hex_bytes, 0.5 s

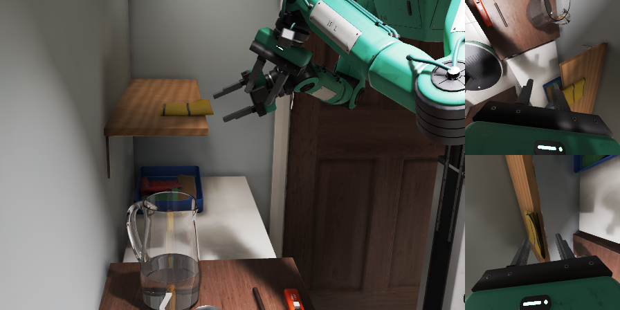R -18 258 1237, -91 40 -9, 40 92 5, 53. L 61 187 1043, -39 90 17, -84 -43 33, 40. Base. Camera 618, 1 30 96, 100 -2 0

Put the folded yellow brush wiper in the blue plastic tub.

7F875998184C8037FE84A800800800800800800A3D800800800
